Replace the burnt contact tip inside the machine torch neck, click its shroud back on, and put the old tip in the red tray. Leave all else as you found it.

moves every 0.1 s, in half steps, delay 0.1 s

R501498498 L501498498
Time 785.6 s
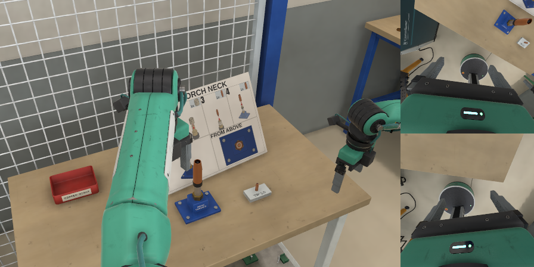C538 R605694446499600500573501568110e695650468 L483642391500600499573500568110e487600299

B503502497
B510509491
B519518482
B529526473
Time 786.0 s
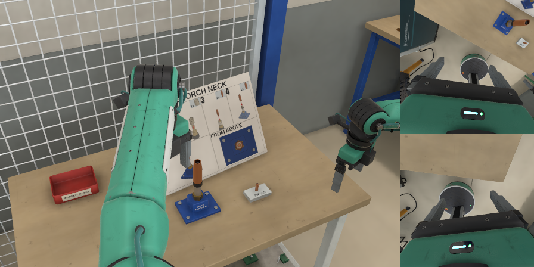C538 R604694448499600500575501566110e694650466 L481642396500600499575500566110e482600304

B538533465
B544538459
B548541455
B550543454
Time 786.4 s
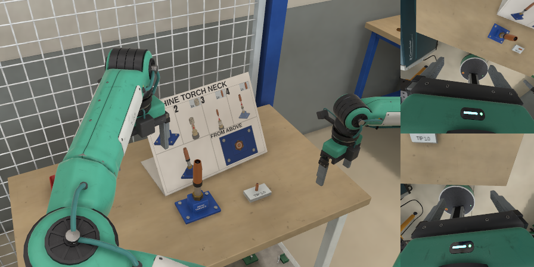C538 R594694454499600500582501557110e687650462 L466643416501600499582500557110e458600325

B549543454
B546540457
B541535462
L506496496 B534530468
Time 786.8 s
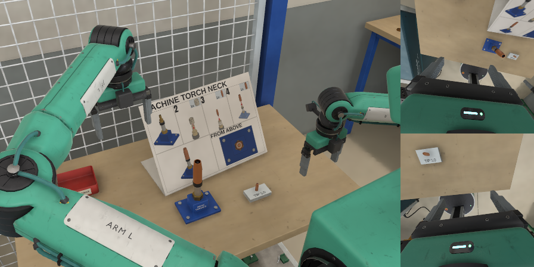C538 R586694462499600500588500547110e680650459 L454643440501600499588500547110e435600350

B525523476
B515514485
hold
hold
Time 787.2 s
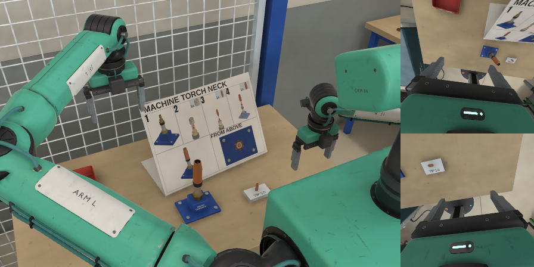C538 R584694465500600500591500542110e677650457 L451643450501600499591500542110e427600361

hold
hold
hold
hold
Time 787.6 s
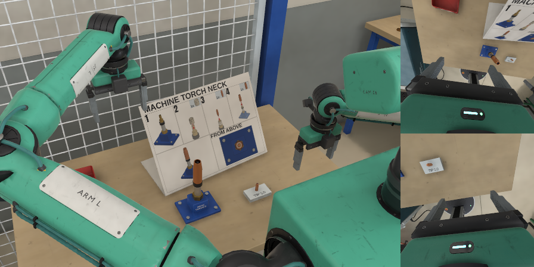C538 R585694465499600500591501542110e677650457 L452642450500600499591500542110e427600361

hold
hold
hold
hold
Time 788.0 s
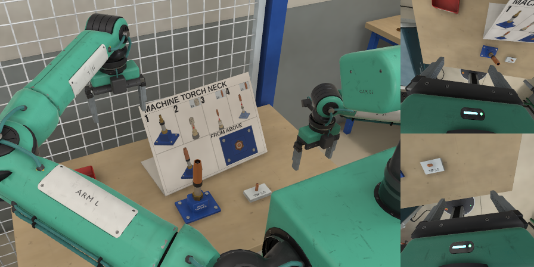C538 R584694465499600500591501542110e677650457 L452642450500600499591500542110e427600361

R478488496
R452476493500500500460
R425466490500500500460
R409462487500500500460
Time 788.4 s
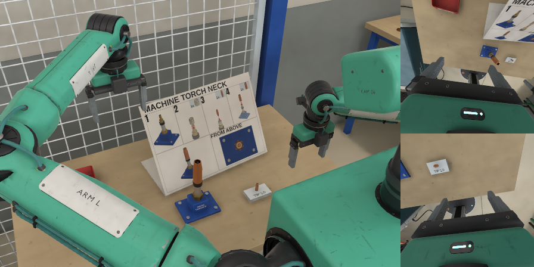C538 R576690464499600500591501542076e668650462 L452642450500600499591500542110e427600361

R397460485500500500479e391484545
R392462485e386466542
R392464485e385456535
R390470485e386454527
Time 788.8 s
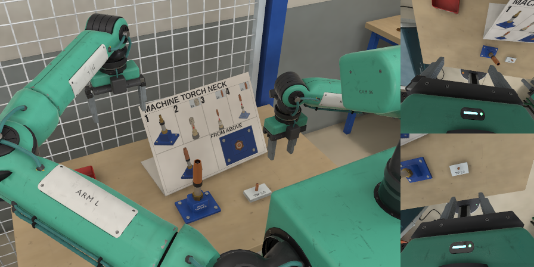C538 R553683461500600500591500542055e645645470 L452643450500600499591500542110e427600361

R390474485e384464517
R390478485
R390484486
R390490486502500501500
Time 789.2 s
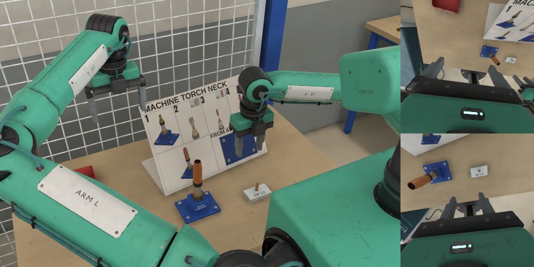C538 R530678459500600499591500542055e621639472 L452643450500600499591500542110e427600361

R390494485
R395496484
R408500489
R427504491
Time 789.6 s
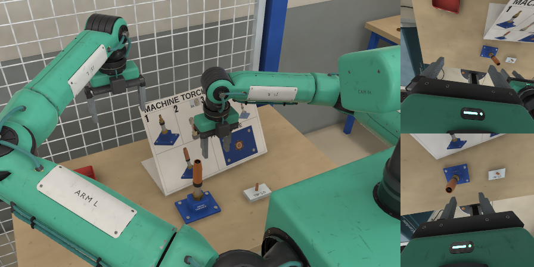C538 R508678456500600500591500542055e599637468 L451643450500600499591500542110e427600361

R452510493
R473512496
R491508500500500500500
hold
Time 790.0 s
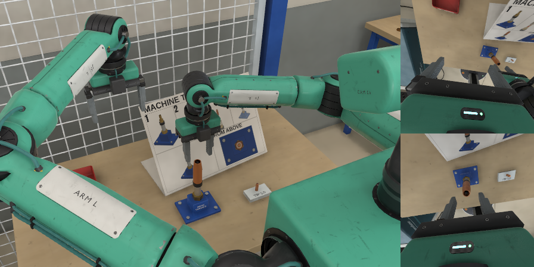C538 R500680455500600500591500542055e592637466 L452643450500600499591500542110e427600361

hold
hold
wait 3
R505496498
hold
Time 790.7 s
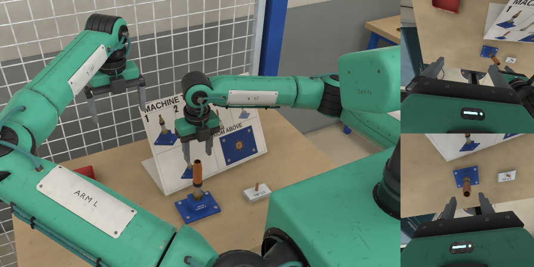C538 R500680455500600500591500542055e592637466 L452643450500600499591500542110e427600361

hold
hold
R503516499500500500490
R502536501
R502550501
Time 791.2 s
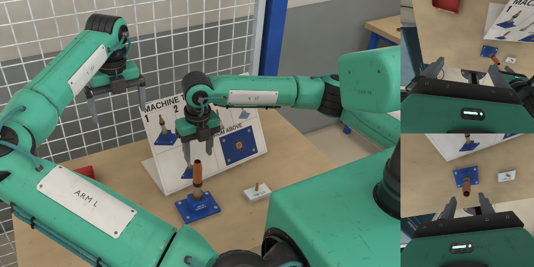C538 R500682455501600500591499542045e592639466 L452643450500600499591500542110e427600361

R502550501
R503550499
R503546497
R503534497
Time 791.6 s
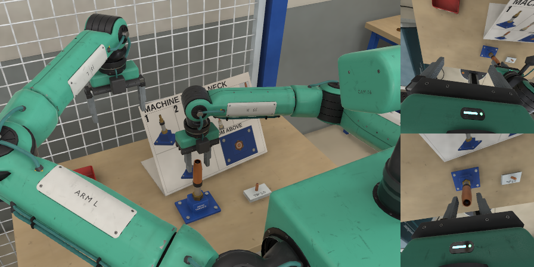C538 R500693455501600500591500542045e592644465 L452643450500600499591500542110e427600361

R503524499
R503510499
R503502499
hold
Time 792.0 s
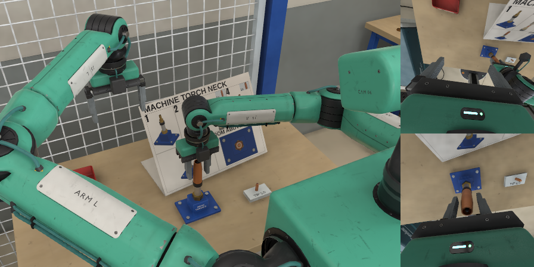C538 R500698455501600500591500542045e593646465 L452643450500600499591500542110e427600361

R503498499499500502460
R503498499499500502460
R503498499500500500460
hold
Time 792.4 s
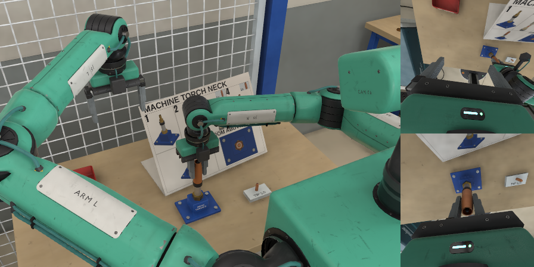C538 R500698455500600500591500542027e593646465 L452643450500600499591500542110e427600361

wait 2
R503490499
R503482499
R503468499
R503454497
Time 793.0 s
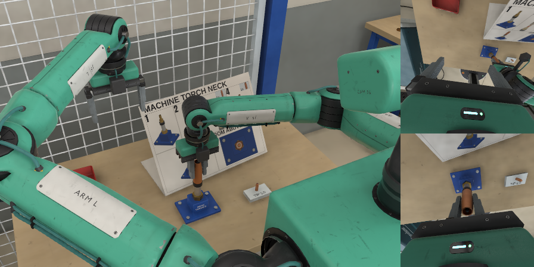C538 R500697455501600499591500542027e593645465 L451643450500600499591500542110e427600361

R503440497
R503440497
R502438501e491478500
R502440501
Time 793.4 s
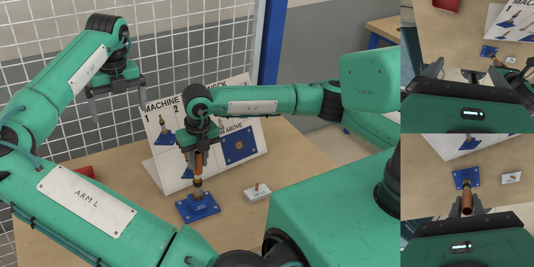C538 R500686455500600500591500542027e592639466 L452642449500600499591500542110e427600361

R503448499
R503460497
R503478497
hold
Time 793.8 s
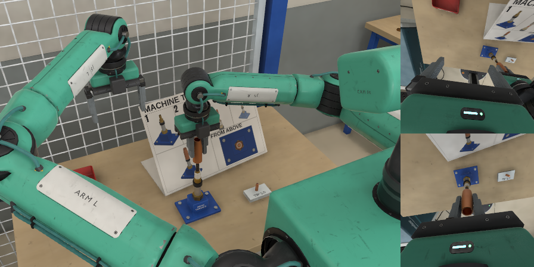C538 R500676455500600500591500542027e591636466 L452643450500600499591500542110e427600361

hold
hold
hold
hold
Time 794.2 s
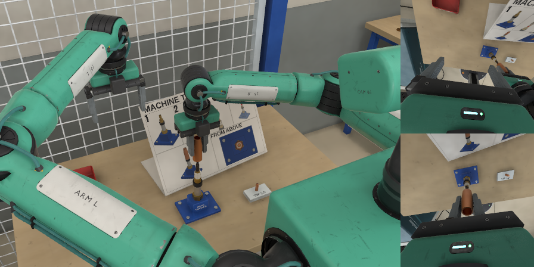C538 R500676455500600500591500542027e591636466 L451643450500600499591500542110e427600361

R526496510
R551498523 L507500499500502500460
R577498538 L524512500500508500460
R594500545 L547526504500516500460
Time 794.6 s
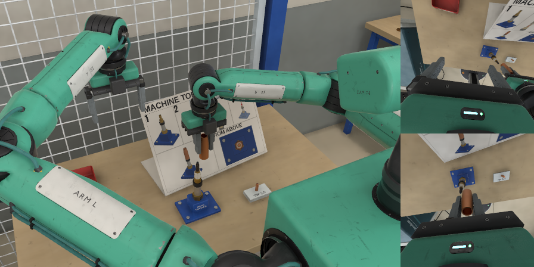C538 R508676460500600500591500542027e600636469 L453644450501600499592500540086e427600361

R604500552 L566542506500524500460
R605500553500500500500 L580554508502530501467
R606500551 L588564510502534501500
R604500550 L591566509500536500500
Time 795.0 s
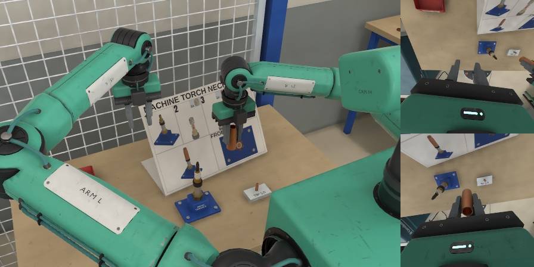C538 R530676471499600500591500542027e622637473 L468655452500600500598500521035e429605367

R606500551 L591566509500536500500e525524551
R605500553 L591566509500534500500e527520550
R604500552 L588566510500534500500
R603498550 L582566509500534500500
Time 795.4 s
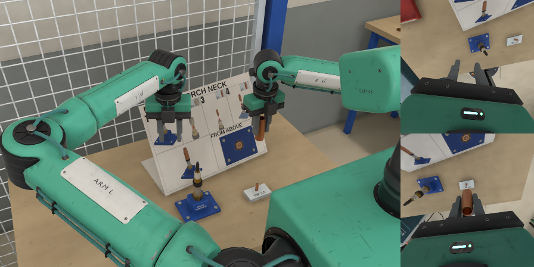C538 R552677482500600500591500542027e643637472 L487669454500600499600500495035e435609377

R603498550 L568560505500530500500
R604500552 L554550503503522499500
R601500549 L535538501503514499500
R597500547 L518526499500508500500
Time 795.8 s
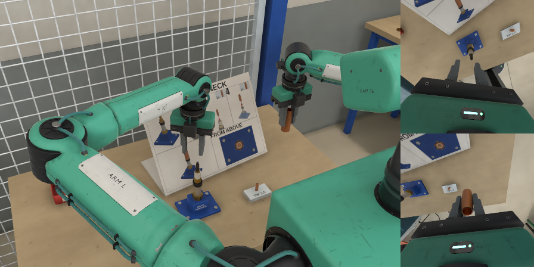C538 R573678494499600500591501542027e662636467 L499680455500600500598500478035e439615384

R583498540 L508512497500504500500
R568498534
R548498524 L499498497
R533498515
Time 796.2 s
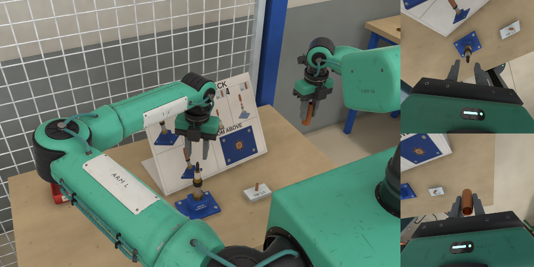C538 R588678502500600500591500542027e672636462 L500682455500600500597500476035e440616385

R515498505
hold
R499496497
hold
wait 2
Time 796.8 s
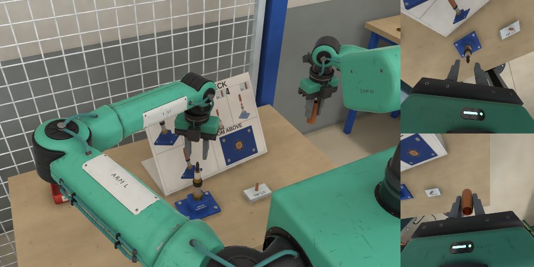C538 R590678503500600500591500542027e674635462 L500682456500600500597500476035e440616385

hold
hold
R495496496 L498496495
R494496495 L496496494
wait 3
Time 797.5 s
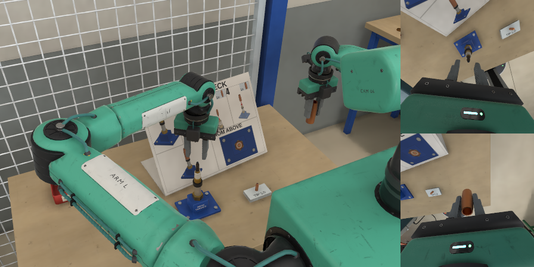C538 R590678502500600500591500542027e673635462 L499682455500600500597500476035e439616385

L503516495500500500491
L504532491
L502544492
L500542496
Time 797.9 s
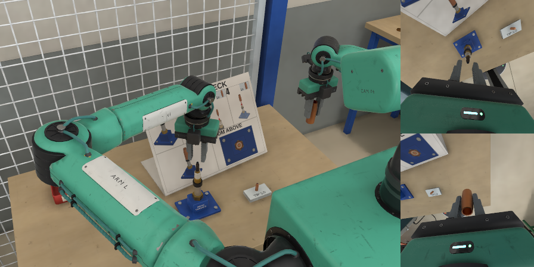C538 R590678503500600500591500542027e673635462 L500686455500600500597500476026e439619385

L499534497
L499522497
L500510496
L500502496
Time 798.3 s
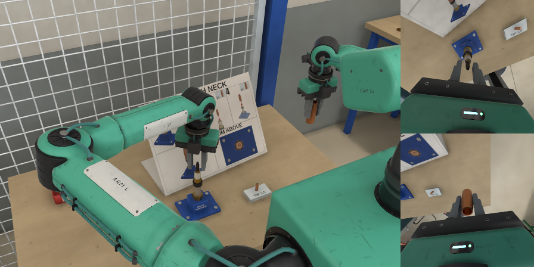C538 R590678503500600500591500542027e673635462 L500693454500600500597500476026e439622385

hold
L499498497500500500474
hold
hold
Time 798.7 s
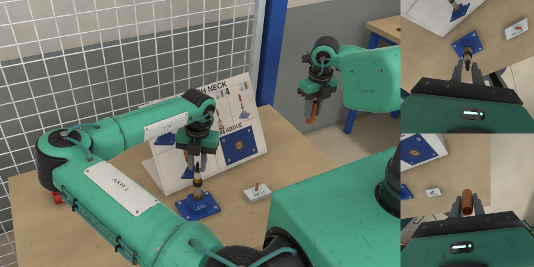C538 R590678502500600500591500542027e673635462 L500693454500600500597500476009e439622386

hold
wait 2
L499498497501454498500e500498500
L499498497501408498500
L499498497500388500500
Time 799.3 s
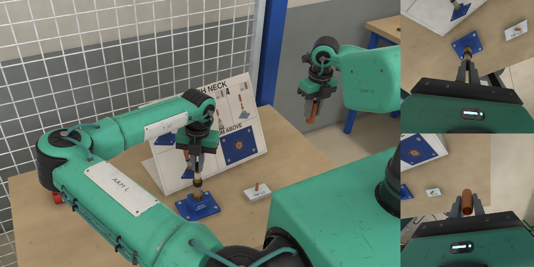C538 R590678503500600500591500542027e673635462 L500693454501600500600499498008e439621385

L496498498500386500500
L496498498502386501500e505494504
L496496498502384501500
L496496498500386500500
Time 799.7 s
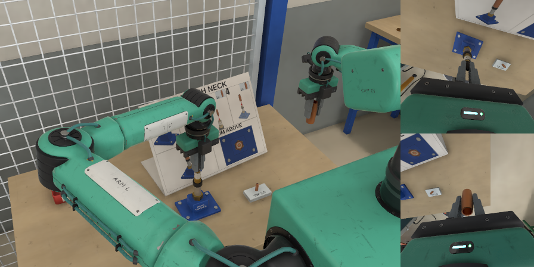C538 R590678502500600500591500542027e673636462 L500693454500600500570500572008e440621386

L496496498501386498500
L495496496502384501500e500496500
L495496496502386501500
L495496496500386500500
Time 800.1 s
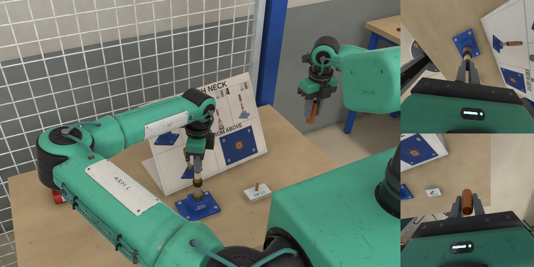C538 R590678503500600500591500542027e673635462 L501693455500600500494500600008e440620386

L495496496500386500500e505494504
L495496496500386500500
L496496494502386501500
L496496494502384501500
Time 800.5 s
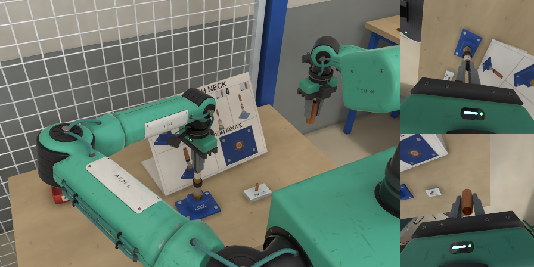C538 R590678503500600500591500542027e673636462 L500693455500600500423501564008e440619386

L496496494500384500500e505492504
L496494494500386500500
L498494495500386500500
L498494495500386500500
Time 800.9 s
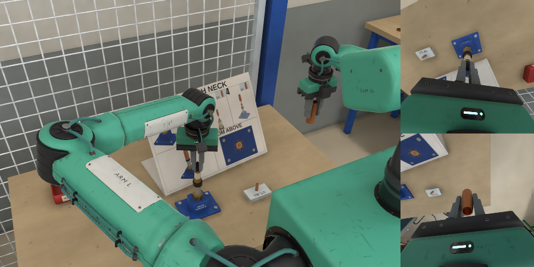C538 R590678503500600500591500542027e673636462 L500693455500600500401500486008e440618386

L499494493500386500500
L499494493500386500500e505492504
R500496496 L499494493500386500500
L499494493500386500500
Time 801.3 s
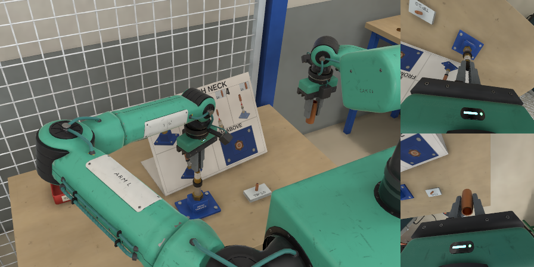C538 R590678503500600500591500542027e673635462 L500693455500600500444500417008e440617386

L500494496501386498500
L500494496501386498500e506488505
L500494496500394500500
L500494496500432500500
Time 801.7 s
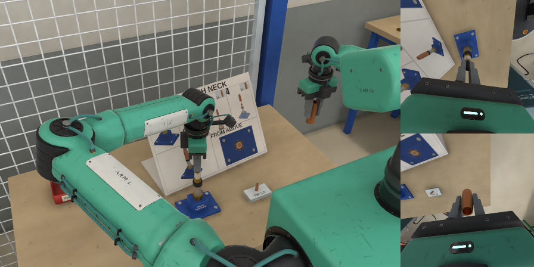C538 R590678502500600500591500542027e673635462 L500693454500600500522500402008e441614386

hold
hold
hold
hold
L500494496502500501511
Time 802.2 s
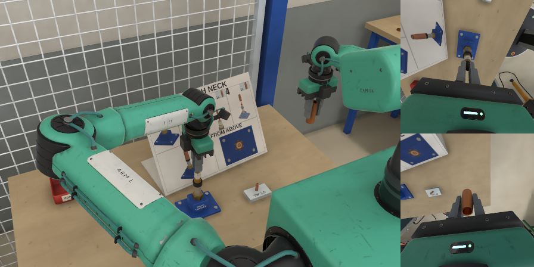C538 R590678503500600500591500542027e673635462 L500693454500600499541499409008e441614386

L500494496502508501500
L499496497500546500500
L499500497500588500500
L499500497500610500500
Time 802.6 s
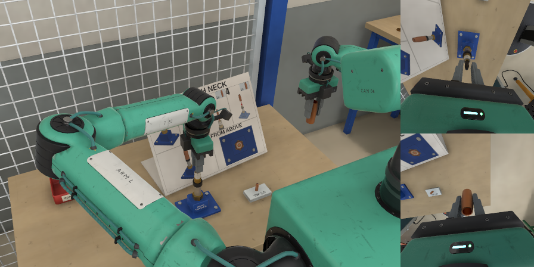C538 R590678502500600500591500542027e673635462 L500692454500600500521500402019e441615386

L499500497500614500500
L499500497500614500500
L500500496500614500500
L499498497500616500500e503504503
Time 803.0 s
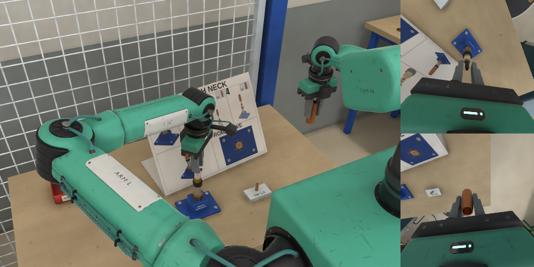C538 R590678502500600500591500542027e673635462 L500693454500600500442500418019e440617386

L499498497500616500500
L499498497502614501500
L499500497502614501500
L499498497500614500500
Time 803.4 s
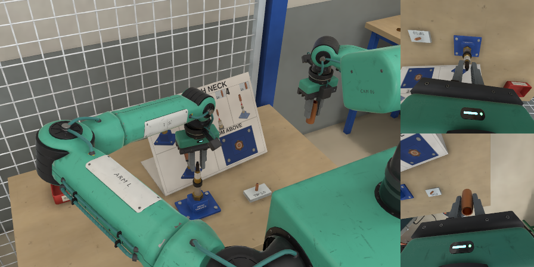C538 R590678502500600500591500542027e673636462 L500693454500600500401500488019e440618386

L500498496500614500500e503504503
L500500496500614500500
L499500497502614501500
L499498497502614501500
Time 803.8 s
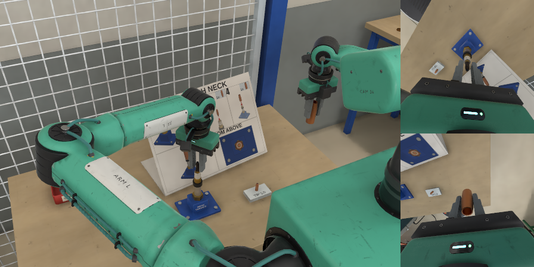C538 R590678502500600500591500542027e673636462 L500693454500600500424501565019e440619386

L499498497499614502500
L499498497499616502500e503502503
L499498497500614500500
L499498497500614500500
